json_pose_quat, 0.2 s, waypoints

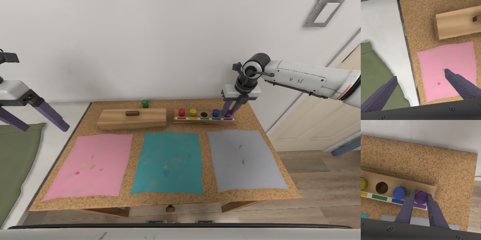R 570 -231 848, 17 1 -98, 5 -100 0, 31. L 403 459 954, 0 0 -100, 0 -100 0, 128. Base. Head 0 50. Camera 146 0 1297, 64 0 -77, 0 -100 0
{"right": {"position": [0.570, -0.231, 0.848], "rotation": [0.004, -0.996, -0.023, -0.088], "gripper": 0.031}, "left": {"position": [0.403, 0.459, 0.954], "rotation": [0.000, 1.000, 0.001, 0.001], "gripper": 0.128}, "base": [0.000, 0.000, 0.000], "head": [-0.001, 0.874]}

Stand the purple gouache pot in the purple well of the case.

{"right": {"rotation": [0.004, -0.996, -0.023, -0.087], "gripper": 0.042}, "left": {"position": [0.404, 0.459, 0.954]}, "head": [0.002, 0.873]}
